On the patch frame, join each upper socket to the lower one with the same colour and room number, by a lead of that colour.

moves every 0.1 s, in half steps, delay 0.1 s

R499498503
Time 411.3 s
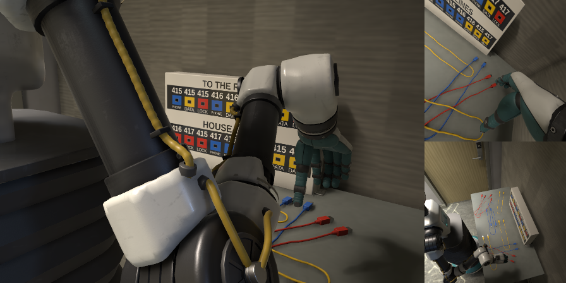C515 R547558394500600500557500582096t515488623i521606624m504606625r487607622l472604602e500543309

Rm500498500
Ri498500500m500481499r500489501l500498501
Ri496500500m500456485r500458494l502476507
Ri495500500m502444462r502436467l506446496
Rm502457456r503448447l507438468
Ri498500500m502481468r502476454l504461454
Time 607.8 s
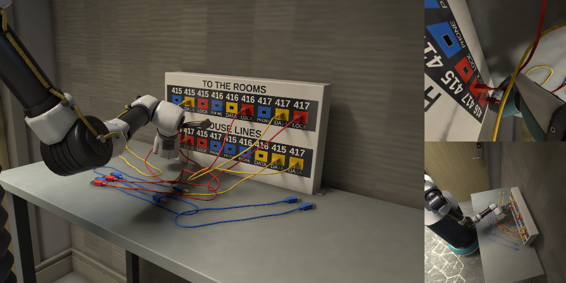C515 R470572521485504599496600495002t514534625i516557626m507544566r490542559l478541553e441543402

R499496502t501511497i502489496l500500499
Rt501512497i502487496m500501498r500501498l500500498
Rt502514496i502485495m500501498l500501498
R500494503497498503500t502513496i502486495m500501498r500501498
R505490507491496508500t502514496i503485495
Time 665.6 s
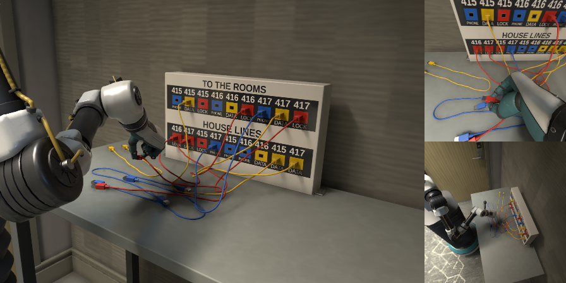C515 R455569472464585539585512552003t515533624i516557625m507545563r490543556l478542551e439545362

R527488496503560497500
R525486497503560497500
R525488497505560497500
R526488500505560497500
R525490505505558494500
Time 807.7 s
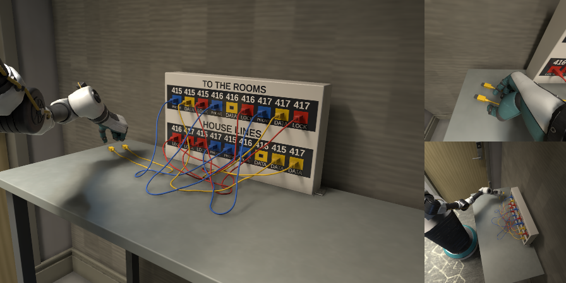C515 R416577540471584545582497558015t515526624i515567625m506544574r491540566l478539559e401532423

hold
R500496497
hold
hold
R502496499
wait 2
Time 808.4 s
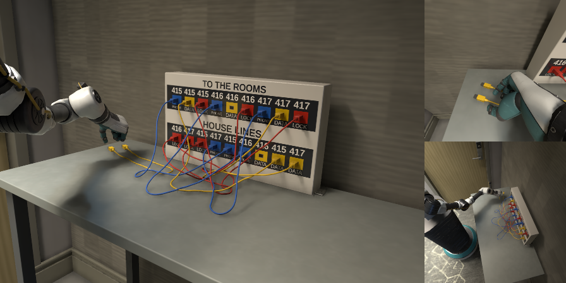C515 R416577540471585545581497558015t515526624i515567625m506544574r491540566l478539559e401532423

hold
hold
B506495499
B517488499
B527481498
R505506509 B532477497
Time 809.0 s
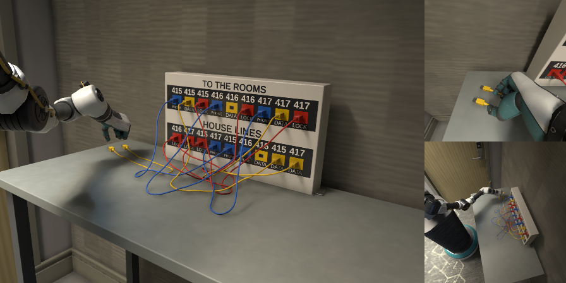C515 R419576543472584546581496558015t515526624i515567625m506544574r491540566l478539559e403531427

B531477497
B524482498
B513490499
hold
hold
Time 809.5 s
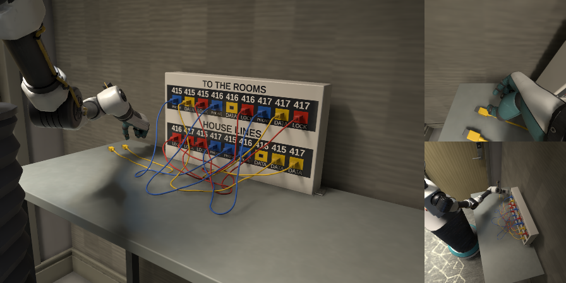C515 R430578557471585545582497557015t515526624i515567625m506544574r491540566l478539559e413532439

hold
hold
hold
hold
hold
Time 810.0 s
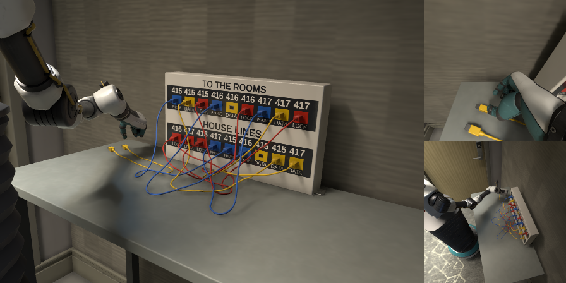C515 R429577555472585545582497557015t515526624i515567625m506544574r491540566l478539559e413531439

hold
hold
hold
R487482485
R477470475501502502500
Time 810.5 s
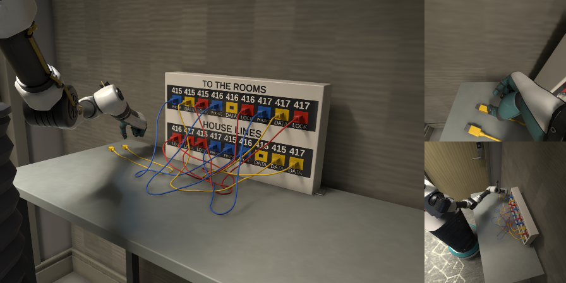C515 R429577555472585545582497557015t515526624i515567625m506544574r491540566l478539559e413532439

R470486491505506506500
R470510517508508509500
R478522521505506509500
R489520512
R496516501
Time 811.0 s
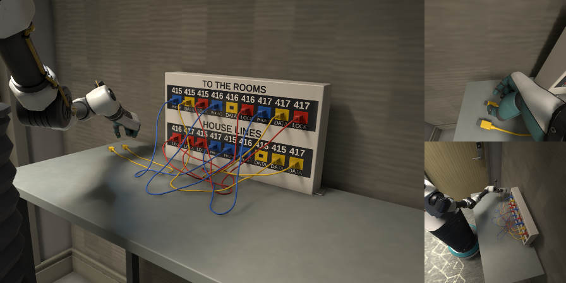C515 R423577556469581549584499554015t515526624i515567625m506544574r491540566l478539559e410532439

R499512498501500502500
R499506496
hold
hold
R497496500
R499500498
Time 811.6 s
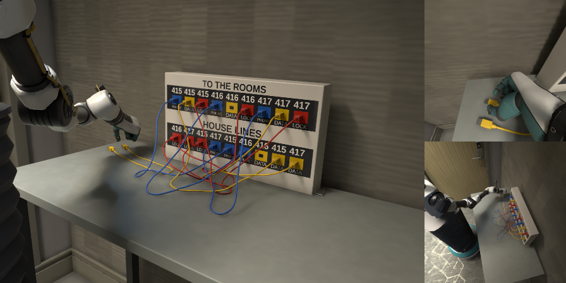C515 R423580556468581550584500554015t515526624i515567625m506544574r491540566l478539559e410531439

R503514500500496500500
R506530501500492500500
R506534501
R499526498500496500500
R497514497
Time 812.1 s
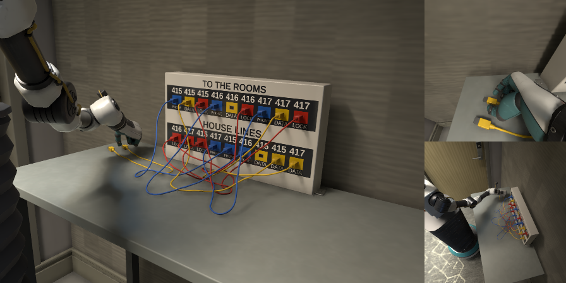C515 R424585557467581549582500557015t515526624i515567625m506544574r491540566l478539559e412530441

hold
hold
hold
Rt499500500
Rt499505500i500495500
hold
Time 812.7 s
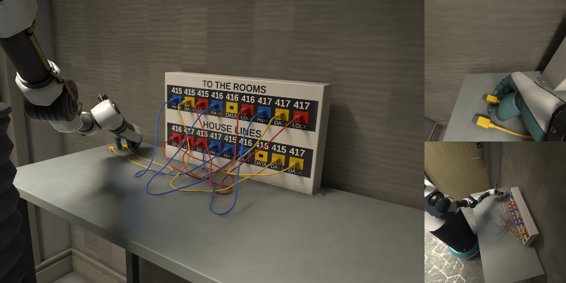C515 R423588557466581548582500557014t516526624i515567625m506544574r491540566l478539559e412529442

Ri500495500
Rt499505500i500495500
Ri500495500
Rt499505500i501494500
Rt499505500i501494500
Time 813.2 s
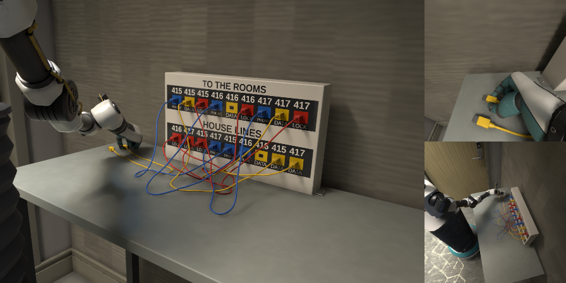C515 R423588557466581548582500557005t516532625i515560626m506544574r491540566l478539559e412529442

Rt500507498i501493498
Rt500515495i502486494m500500497r500500497l501501498
Rt501521492i503480491
R499484498i503482492m500500497l501501497
R499462498t501521492i504480492m500500497r500500497
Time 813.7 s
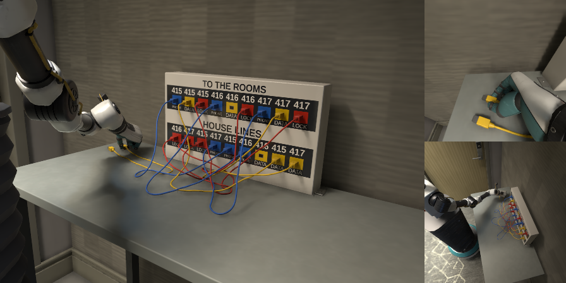C515 R423588557466581548582500557002t516534625i516558625m506544571r491540563l479540557e412529442

R504438492502504499500t501515495i503486495m500500497l500500498
R512422480502512499500t500509497i501490497m500500497r500500497l500500498
R523412465500518500500t502509498m500500497r500500497l500500498
R530402455501522502500t503511497i500488496m500500497l500501498
R536400447503526503500t503514496i502486495m500500497r499501497l500501498
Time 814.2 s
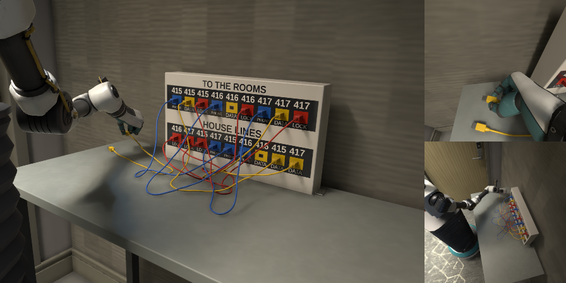C515 R427571552471581551587500550003t515533624i516559626m506544567r491540560l479540554e411535436

R541400443504528502500t503516494i503484494m500500497l500501498
R542402441504530502500t502518493i503483493l500501498
R546406439503530503500t502520493i503481492m500501498r500501499
R547408438503530503500t502520493i503480492
R552412434504530502500r500502499
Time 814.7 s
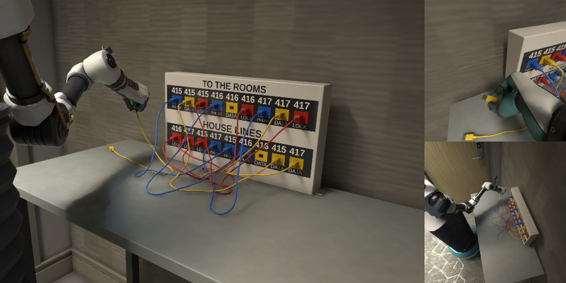C515 R439547538482578560596501527002t516534624i516558625m506545563r490541557l478542551e411540429

R556418433504530502500
R563424432504530502500
R569436430504530502500
R578452428501532502500
R584468425500534500500
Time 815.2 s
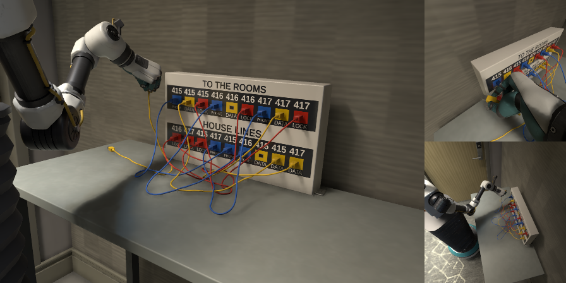C515 R455529521497576565600503502002t516534624i516558626m506545563r490542556l478542551e418541427

R587480426498534501500
R588494427497534500500
R588504427497532500500t502517494i503483493
R586514429494532499500t502519493i503481492
R586520429494532499500t502513496i503486495m500500499r500501499
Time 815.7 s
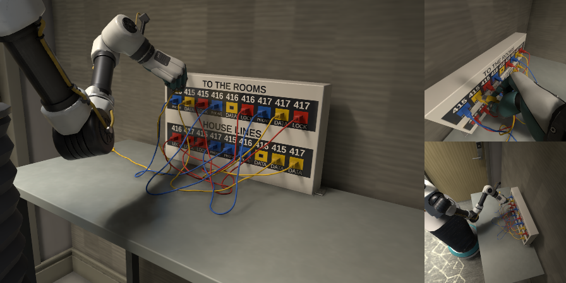C515 R478528503514577563596504473002t516534624i516558626m506545563r490542556l478542551e437543420

R587524433493534498500t502512497i502489496
R585528437493534498500t501510497i501491497
R582528448492530499500
R574528464493524501500
R558518486494518499500
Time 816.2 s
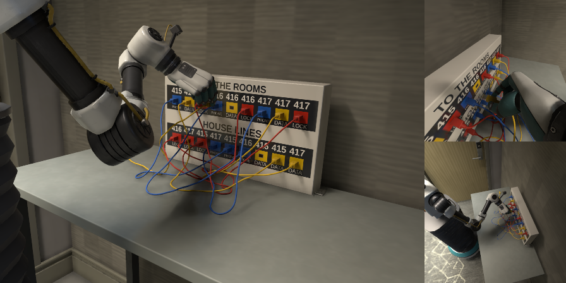C515 R501535487531580551585501448003t516533624i516559626m506545562r490543556l478542551e459539407

R534508506
R512498518t501511497i502489496
R503496516t501510497i502490497
hold
R498496501
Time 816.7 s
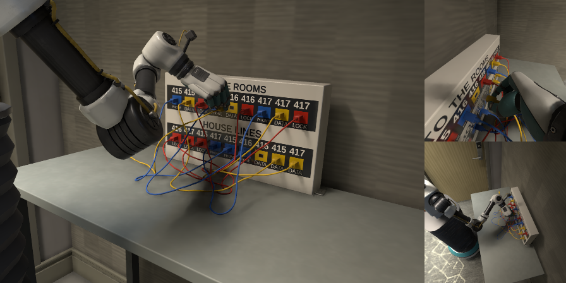C515 R508538488534581548582500443003t517533624i516559626m506545562r490543556l478542551e463536408

hold
hold
hold
hold
R496496501
hold
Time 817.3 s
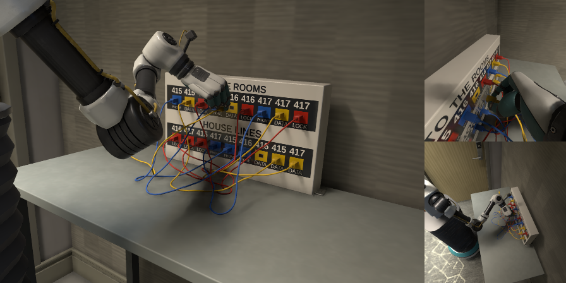C515 R508538488534581548582500443003t517534624i516559626m506545562r490543556l478542551e463536409

hold
R497496500
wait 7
R503498503
R508500509
R510500512
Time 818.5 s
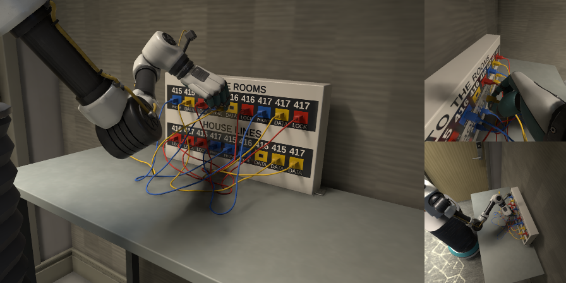C515 R508538489534581548582500443003t517534624i516559626m506545562r490543556l478542551e462536409

R510502512
R505500509
R502498506
R501494504
R501496504
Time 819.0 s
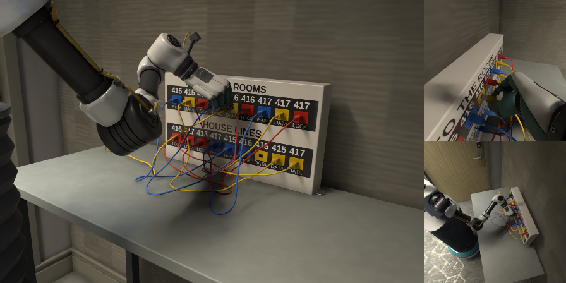C515 R511539492534581548582500443003t517534624i516559626m506545562r490543556l478542551e462535412

R501496504500502500500
R499496506497504500500
R499496506t502511497i502487496
Rt503513496i502485495
Rt503515495i502483493
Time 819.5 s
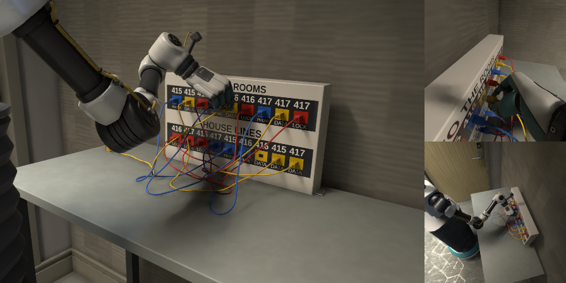C515 R511538492535582546581499441003t515534624i516559626m506545562r490543556l478542551e461535414

Rt504517494i503481492
Rt504519494i504480492
Rt504520493i504479492
R497498500500498500500
R493498495503496500500i501478490
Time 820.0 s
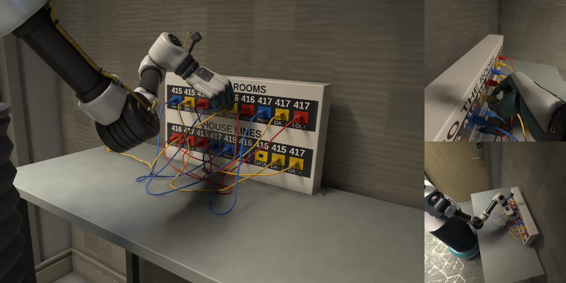C515 R511538492535582546581499441002t515535624i519559626m506545562r490543556l478542551e461535414

R491498492
R492498491t506516495i499481492
R494496492t504511497i502489496
Rt501509497i501491497
R497496497t499510497
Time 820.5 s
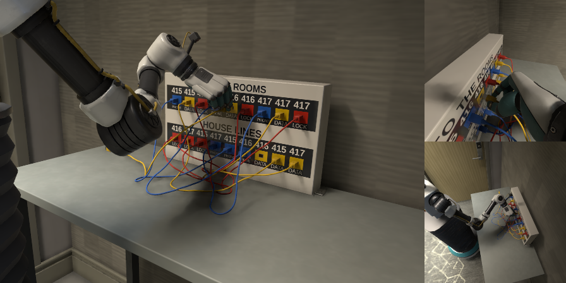C515 R510538491534581548582500443003t519533625i516558625m506545562r490543556l478542551e462535411

hold
hold
hold
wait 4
Rt499510497
R497496500500500497500
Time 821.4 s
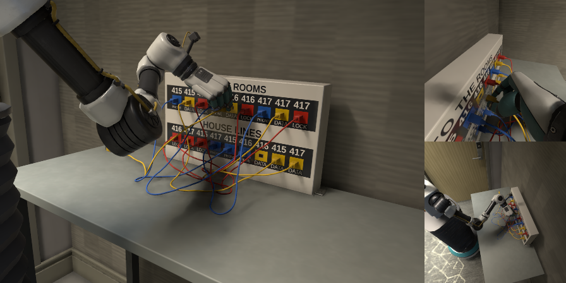C515 R510538491534581548582500443003t518533625i516558626m506545562r490543556l478542551e462535411

R495496504498500494500
R495496507495500494500
R498496507
R501498504
R503498503
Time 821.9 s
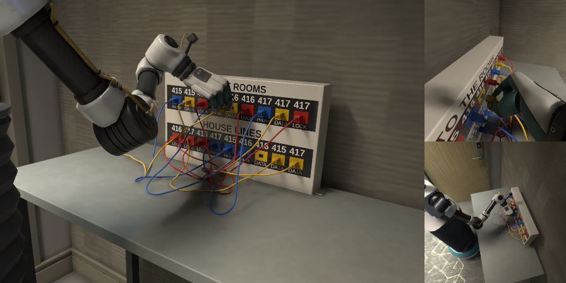C515 R510538492536581546582496443003t518533625i516558626m506545562r490543556l478542551e460536413

R501496504t499510497
R499494506500502497500
R498496504
R498496504499502498500
Rt499511497i502487496
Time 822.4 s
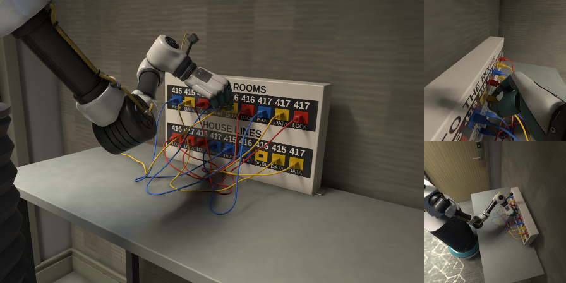C515 R511538493538581545581495442003t517534624i516559626m506545562r490543556l478542551e459536415

Rt499513496i502485495
Rt499515495i503483494
Rt500517494i504481492
Rt500520493i504478491
R501498504500502497500
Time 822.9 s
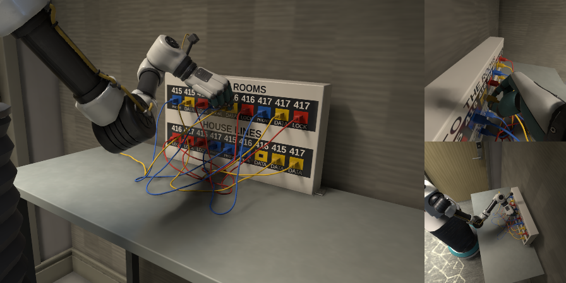C515 R511538493538581545581494441002t517534624i517559626m506545562r490543556l478542551e459535415

R503496510499506496500t500519493
R504496515
R504496517
R506498516t503518494
hold
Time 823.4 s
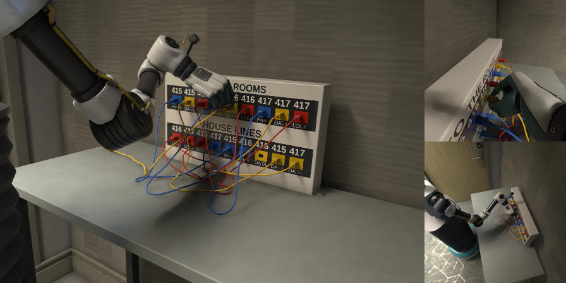C515 R512538494541581543579493439001t514536624i519559626m506545562r490543556l478542551e457535418

R503500513
Rt506518494
hold
hold
hold
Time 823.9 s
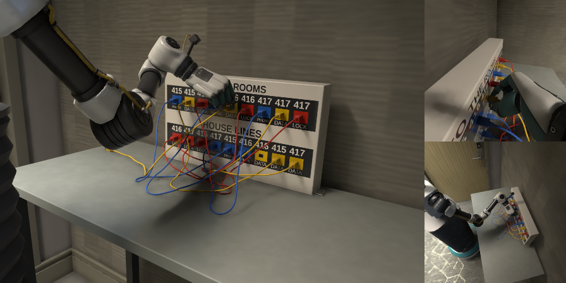C515 R512538494541581543579493439001t514536624i519559626m506545562r490543556l478542551e457535419

Rt507521492i502473488
R500498510t507523491i502471486
R500498513t507524490
R500500513499500498500t508525490
R503500510i505472487
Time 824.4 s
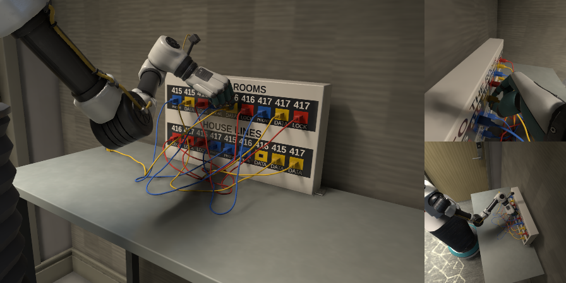C515 R512538495541581543579492439001t515536624i516559626m506545562r490543556l478542551e457535419

R505500509
hold
hold
R503500510
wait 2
R501500507t504513496i502485495
R501500504t500501500i500499500
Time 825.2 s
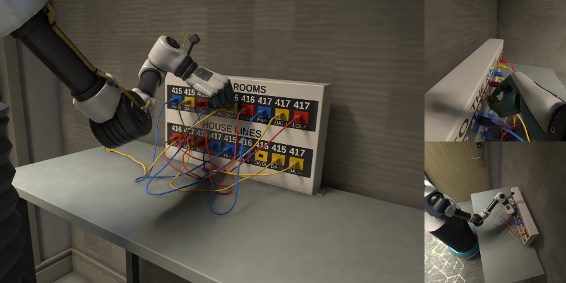C515 R512538495541581542579492439001t515535624i516559626m506545562r490543556l478542551e457534420

R496502495t500498500i500502500
R489502486t501496500i500504500
R484500477t501495500i500505499m500500502r500499502l500499501
R481496474t500495500m500499507r500496503l500499503
R485496479t500497500i499502499m500499505r500499505l500499503
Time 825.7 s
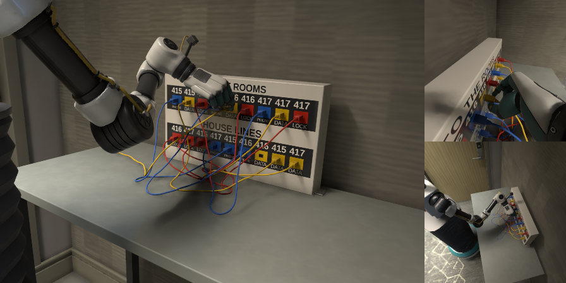C515 R511539492541581542579492439009t515530624i516564626m506545563r490543556l478541552e457536417

Rt500499500m500499508r500499504l501498506
Ri500499500r500500507l500500503
Rm500500505r500499505l500500503
Rr500500504l500500502
Rm500500502
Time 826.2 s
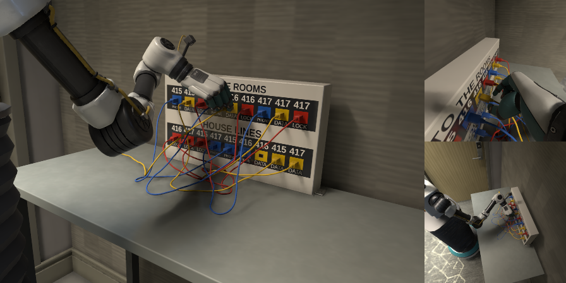C515 R510539490541581542579492439011t515528624i515565625m507543572r490540565l478540557e457537414

Rr500500501
Rl501500501
R494496499
R494498502
hold
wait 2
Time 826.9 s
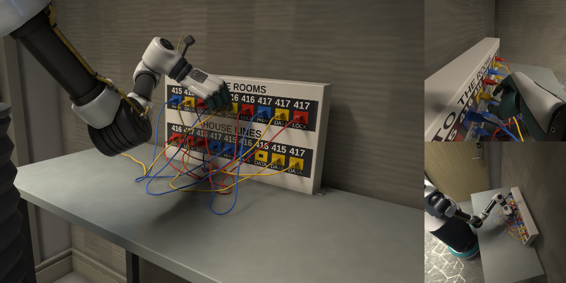C515 R509539491541581542579492439010t515528624i515565625m507543574r490540566l479540559e457537415

Rt500505500i500495500
hold
Rt500505500i500495500
Rt500504500i500495500
Rt500504500i501495500
Rt500504500i501495500
